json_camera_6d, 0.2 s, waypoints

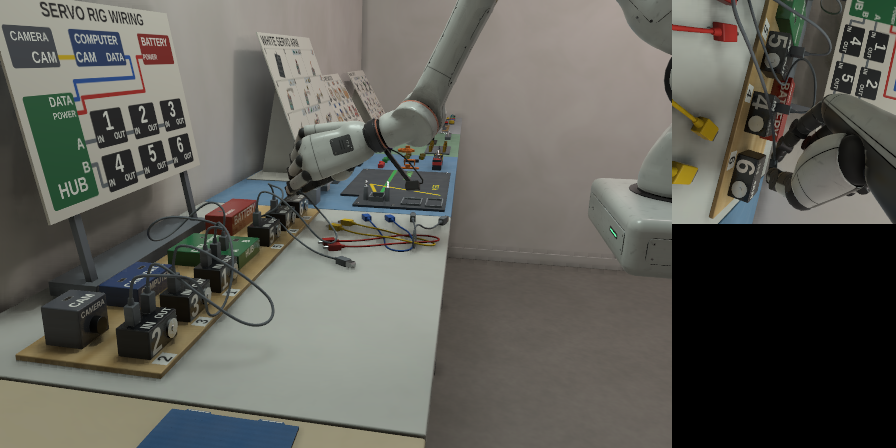R -73 -83 1229, -47 28 84, -84 14 -52, 0, tips 27 56 175, 32 88 179, 8 53 98, -14 52 85, -30 52 79. Base. Camera 344, 1 -96 -28
{"arm": {"position": [-0.073, -0.083, 1.229], "rotation": [0.268, 0.948, -0.172, -0.843, 0.145, -0.517], "gripper": 0.000, "thumb": [0.027, 0.056, 0.175], "index": [0.032, 0.088, 0.179], "middle": [0.008, 0.053, 0.098], "ring": [-0.014, 0.052, 0.085], "little": [-0.030, 0.052, 0.079]}, "base": [0.000, 0.000, 0.000]}

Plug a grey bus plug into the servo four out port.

{"arm": {"position": [-0.074, -0.065, 1.233], "rotation": [0.268, 0.948, -0.171, -0.842, 0.144, -0.519], "gripper": 0.000, "thumb": [0.028, 0.061, 0.173], "index": [0.031, 0.084, 0.178], "middle": [0.008, 0.053, 0.098], "ring": [-0.014, 0.051, 0.086], "little": [-0.029, 0.052, 0.079]}, "base": [0.000, 0.000, 0.000]}
